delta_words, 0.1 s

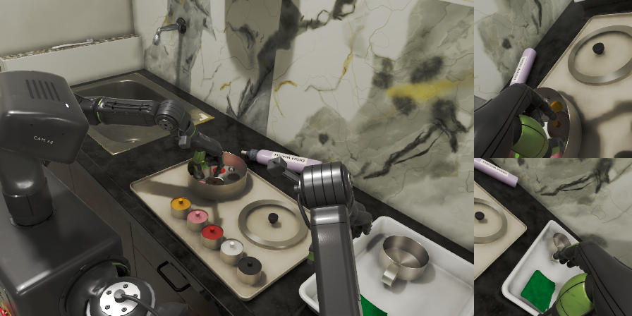R 207 530 530, 0 100 0, 68 0 73, 96, tips 15 -12 123, 21 106 124, 4 106 125, -13 107 122, -28 104 102. L -42 677 930, 1 100 -1, -95 0 -30, 14, tips 15 -27 124, 15 -68 125, 6 -43 73, -10 -40 65, -21 -39 59. Base. Camera 768, 3 55 83, 100 -6 0

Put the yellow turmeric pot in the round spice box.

R left 1 tipaway 0 L left 34 up 2 near 34 cw 1 tipleft 1 close 2t500499500i500502500m500500501r500500501l500500500 B500500500
